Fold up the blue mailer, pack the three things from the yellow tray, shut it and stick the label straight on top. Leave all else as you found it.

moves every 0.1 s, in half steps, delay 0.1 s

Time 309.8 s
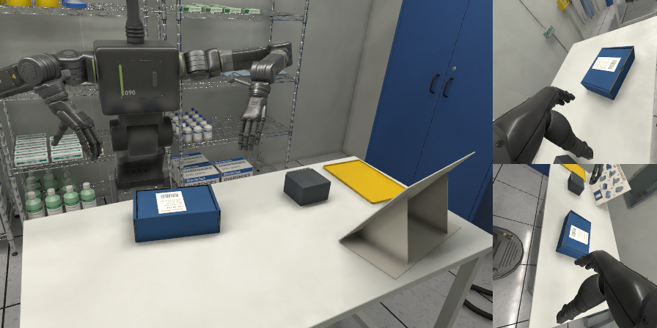C526 R388605480479598495598521494096t515488623i521602625m504606625r487607622l472602603e304578500 L506607519500600500524500597096t515512623i521396625m504393626r488393622l472396602e535555617

hold
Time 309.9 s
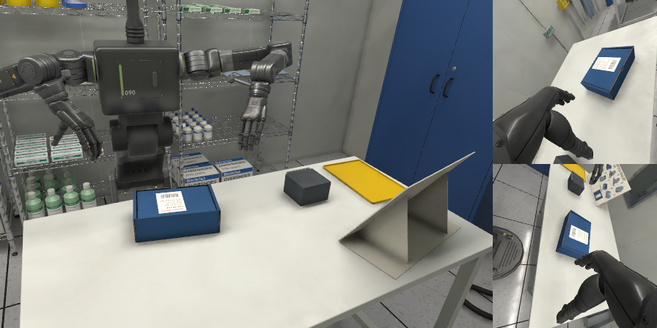C526 R388605480479598495598521494096t515488623i521602625m504606625r487607622l472602603e304578500 L506607519500600500524500597096t515512623i521396625m504393626r488393622l472396602e535555617

hold
hold
hold
hold
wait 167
done
